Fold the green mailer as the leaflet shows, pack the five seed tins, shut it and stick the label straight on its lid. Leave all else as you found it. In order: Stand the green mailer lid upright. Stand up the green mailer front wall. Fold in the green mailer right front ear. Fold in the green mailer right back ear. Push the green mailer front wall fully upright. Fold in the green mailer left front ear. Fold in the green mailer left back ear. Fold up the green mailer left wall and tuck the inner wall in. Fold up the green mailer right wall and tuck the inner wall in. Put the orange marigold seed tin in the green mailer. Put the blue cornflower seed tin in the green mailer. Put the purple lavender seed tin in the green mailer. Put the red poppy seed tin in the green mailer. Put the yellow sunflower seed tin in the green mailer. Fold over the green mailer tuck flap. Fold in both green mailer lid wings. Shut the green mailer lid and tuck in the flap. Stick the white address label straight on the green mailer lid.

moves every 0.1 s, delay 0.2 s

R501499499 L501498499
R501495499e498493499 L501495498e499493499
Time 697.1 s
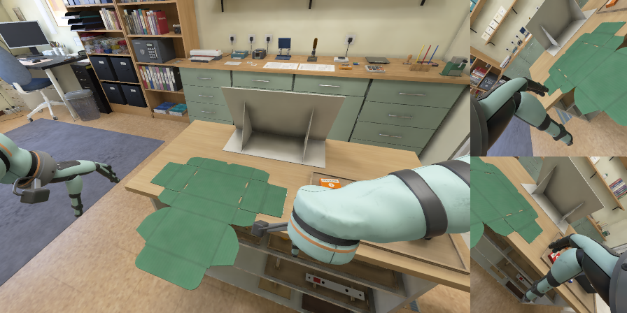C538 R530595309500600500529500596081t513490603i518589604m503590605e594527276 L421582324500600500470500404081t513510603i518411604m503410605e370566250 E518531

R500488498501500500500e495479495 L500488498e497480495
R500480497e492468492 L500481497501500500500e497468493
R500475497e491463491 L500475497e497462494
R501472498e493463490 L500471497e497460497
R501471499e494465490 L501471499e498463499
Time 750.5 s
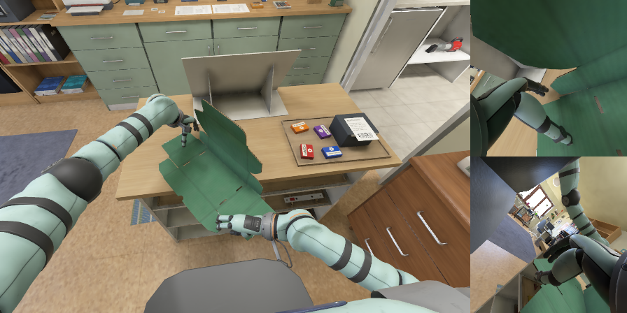C552 R496640294447584513419446520029t513518604i518560605m503560605e600615246 L459641381497599489467489406081t512511603i518411604m504410605e428581296 E492550

R504502507 L494503493
R508499508 L489499491
R513499508500501500500 L484499489500498500500
R519499510501503500500 L480498485500496500500
R524499512501504500500 L475499481500494500500
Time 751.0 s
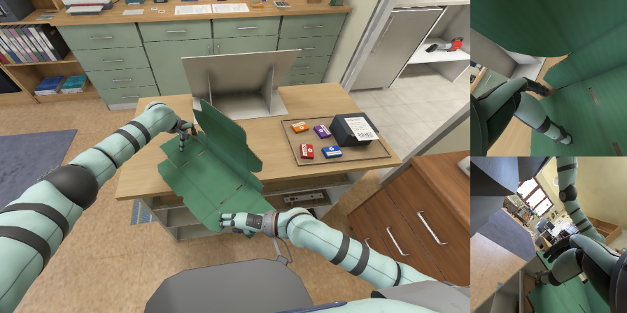C552 R500643297447584513419446520028t513519604i518560605m503560605e604612250 L455643377497599490468490406081t512511603i518411604m504410605e422584293 E492550

R526499516500504500500 L473499476500493500500
R528499521500505500500e518482510 L471499472499492500500
R527499524500505500500e515484509 L472499468499492500500
R525499526500505500500e511488509 L475498466500492500500
R523499529500505500500e506492508 L478499463500492500500
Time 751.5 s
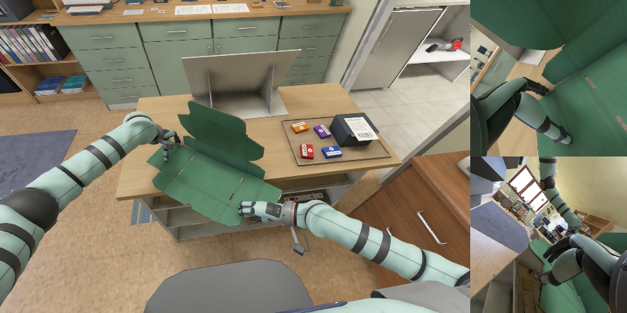C552 R514643308448584517421445527028t513519604i518560605m503560605e613603255 L441643364498599490481490402081t512511603i518411604m504410605e403588280 E492550

R521499530500505500500 L481499462499492499500
R517498530500505500500 L485499463499492499500
R513499528501504500500 L489500466499493500500
R509499523501504500500 L493500472499494500500
R506499517 L496499479499496500500
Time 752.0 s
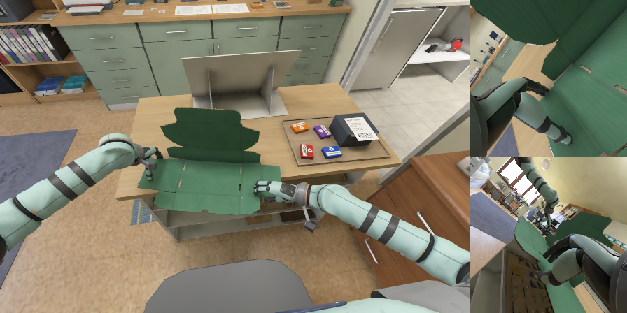C552 R525643325450584522423445534028t513519604i518560605m503560605e614602259 L432643344500600491496491401081t512511603i518411604m504410605e389590264 E492550

R504498512500502499500 L498499486499498500500
R502499506 L498499492499498500500m499501500
R503498497 L499495497
R506495488 L500489501
R505496475503499507500 L501480498500503500500
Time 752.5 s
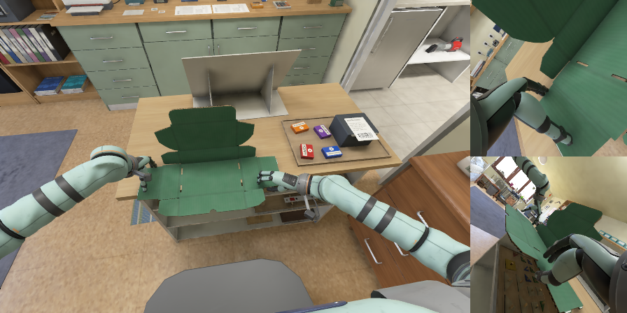C552 R527643330451584523424446536028t513519604i518560605m503560605e614602261 L430643338500599490501490401081t512511603i518411604m503410605e386590259 E492550

R502499461507497517500 L504471491501507500500
R491501456508497516500 L510474489502517500500
R475502457505499509500 L517485490504529500500
R462504467 L523493494505536500500m501500500
R456505480 L526497496504538500500
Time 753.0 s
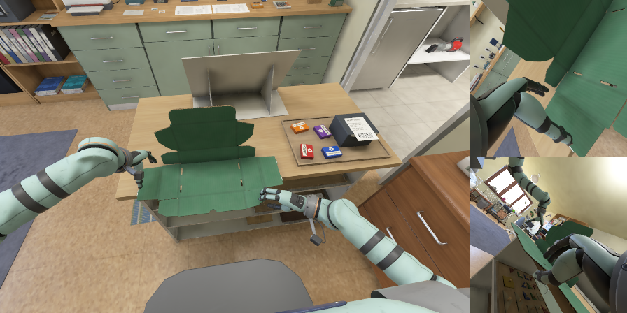C552 R523643312436571528435430528028t513519604i518560605m503560605e605611237 L434632335498600494475493403081t512511603i518411604m503410605e382584259 E492550

R458504490 L532501500504538500500
R466503496e488509513 L538503505505538500500
R479501499 L543506508505538500500
R493499499 L544509511505537500500
L540508512505533500500
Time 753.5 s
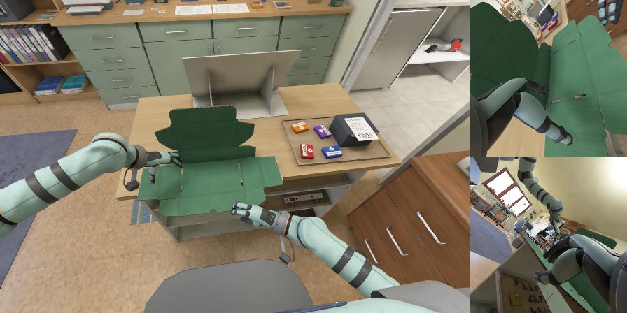C552 R504645306435571528435429528028t513519604i518560605m503560605e598616238 L453633336496600505417500444081t512511603i518411604m504410605e388584267 E492550

L534507510504528500500
L522504505503518499500
L508500501
L500498499501501500500
L499498499
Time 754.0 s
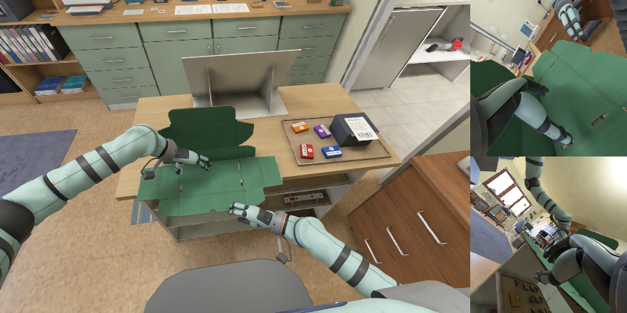C552 R503645306435571528435429528028t513519604i518560605m503560605e597616238 L467637341500599512402502483081t512511603i518411604m504410605e399587278 E492550

hold
hold
hold
R499499500
R499499500
hold
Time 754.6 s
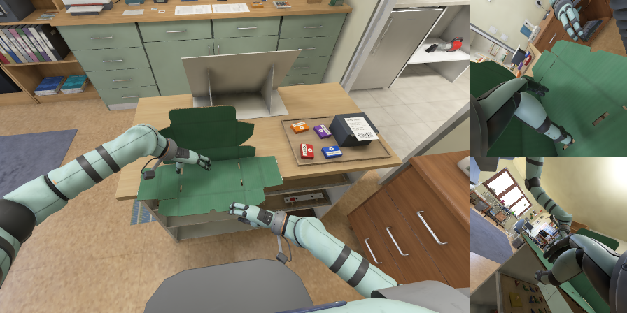C552 R503645306435571528435429528028t513519604i518560605m503560605e597617239 L467637341500599512402502483081t512511603i518411604m504410605e399587278 E492550

hold
R497500502501501500500 L500508500
R495501505501502500500 L500517501500501501500
R494502508500502500500 L500516501
R494502512 L501512500500501500500
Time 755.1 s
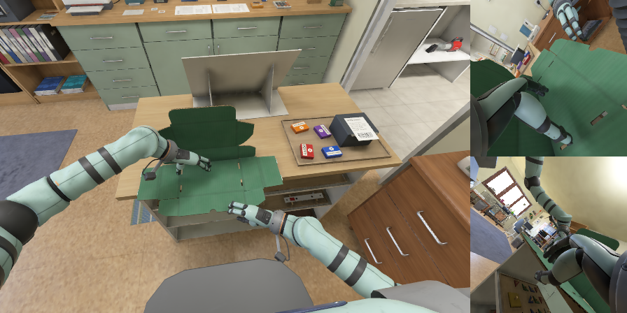C552 R502646307435570529436429529028t513519604i518560605m503560605e596617239 L467641342500599512401502483081t512511603i518411604m504410605e401589278 E492550

R494502515 L500510499
R494500517 L499508499
R497496511 L499508499
R500490503 L499508499t501499501m500500501
R500485500t499501500
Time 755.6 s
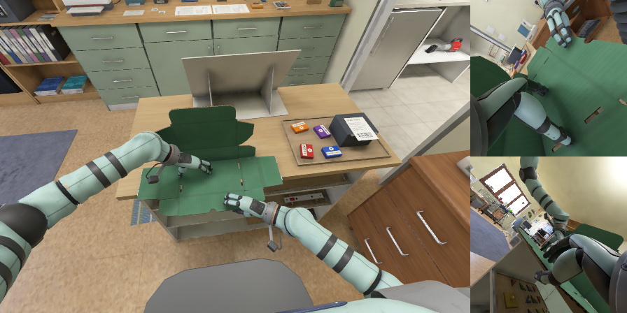C552 R499646315436570530436429529029t514518605i518560605m503560605e592619247 L468645343500599513401502484081t512512603i518411604m503411605e402591279 E492550

R499481501 Lt502498501
R500480503t498502500e517489519 Lt503498501
R500479506t498504499e514489521
R499480510e507492517
R498481513t498507499 Lt503498501
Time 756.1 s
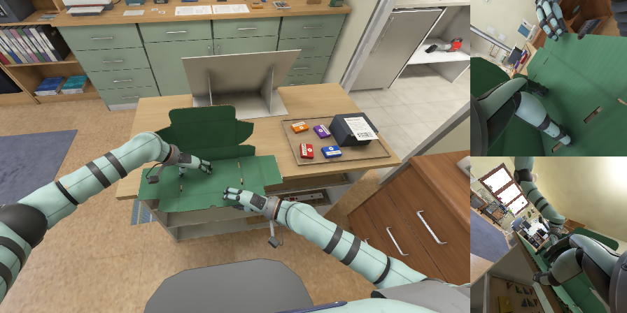C552 R499637316436570530436429530032t514515605i518560605m503560605e600614254 L468644343501599513401503484081t512511603i517411604m503410605e402591278 E492550

R498483516 Lm501500502
R498486518t497508499 Li501500500m502500502
R497490521t497509499 Lt503498501
R497494522 Lt503498501
R497499522t497509499 Lm503500501
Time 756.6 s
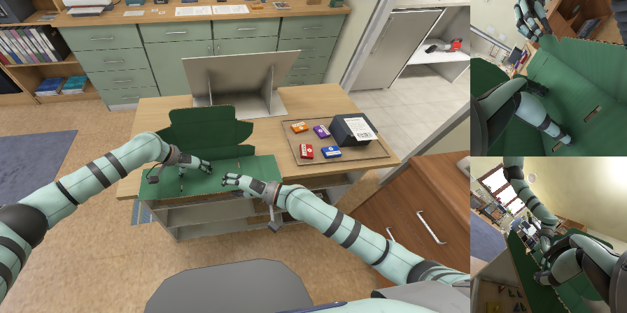C552 R498630325436570530436429530031t514516605i518560605m503560605e598613262 L468645343501599513401503484081t512511603i518411604m502410605e402591278 E492550

R497502521t496508499
R498505519 Li499500500
R498507516 Lt503498501m503500501
R497508513t495505498 Lm504501501
R498507510t496502499
